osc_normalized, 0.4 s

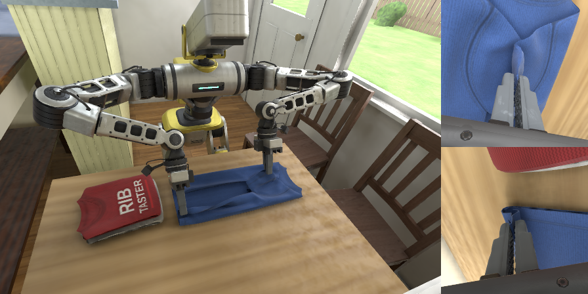R 437 -165 814, 64 0 -77, -77 0 -64, 4. L 371 151 836, 46 0 -89, 89 0 46, 4. Base. Camera 833 -240 1395, -71 31 -64, 33 94 9

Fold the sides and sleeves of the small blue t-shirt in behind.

[-0.015, 0.003, -0.033, 0.001, -0.067, 0.001, 0.88, -0.035, 0.002, -0.109, -0.001, -0.055, 0.002, 0.88, 0.000, 0.000, 0.000]
